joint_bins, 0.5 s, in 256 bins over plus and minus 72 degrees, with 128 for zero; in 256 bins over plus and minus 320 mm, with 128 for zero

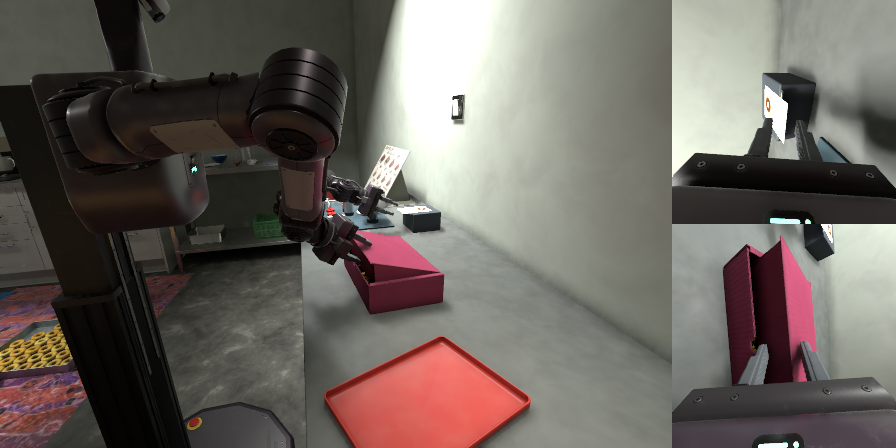R joints 95 32 -132 121 0 -53 -141, 490 -3 109, 73 38 -57, 61 0 79, 42. L joints 88 54 -131 78 13 -22 -163, 717 382 96, 91 2 -42, -42 3 -91, 29. Torso joints 733. Base. Camera 306 -732 431, 16 94 -31, 98 -19 -6

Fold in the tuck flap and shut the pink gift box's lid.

129 131 154 120 71 168 168 168 123 119 131 113 125 132 134 67 128 128 128 128
